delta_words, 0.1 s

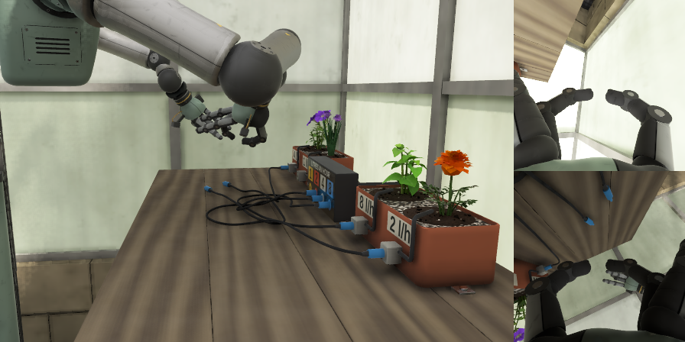R -52 137 1149, -35 72 60, -93 -36 -11, 19, tips 0 -20 129, 23 102 129, 0 16 131, -23 102 129. L -166 156 1548, 51 76 39, -61 0 79, 15, tips 0 17 129, 23 -103 129, 0 -15 131, -23 -103 129. Base. Camera 1099, 0 19 98, 100 0 0

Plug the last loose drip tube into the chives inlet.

R left 9 down 27 away 23 tipaway 1 ccw 16 tipright 10 close 5t500501499i500499500m500497499r500500500 L right 0t500500500i500500500m500500500r500500500 B500500500
